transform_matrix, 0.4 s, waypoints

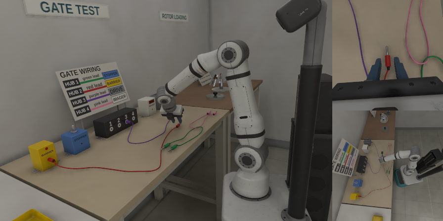R 419 -268 41, -9 -61 -79, -99 14 0, 30. Base. Camera 144 885 463, 26 -92 -29, -96 -25 -8
matrix: -0.112 -0.989 -0.091 0.419 -0.780 0.145 -0.609 -0.268 0.616 0.003 -0.788 0.041; gripper: 0.030
base: 0.000 0.000 0.000

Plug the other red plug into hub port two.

matrix: -0.112 -0.989 -0.091 0.418 -0.779 0.145 -0.610 -0.276 0.617 0.003 -0.787 0.018
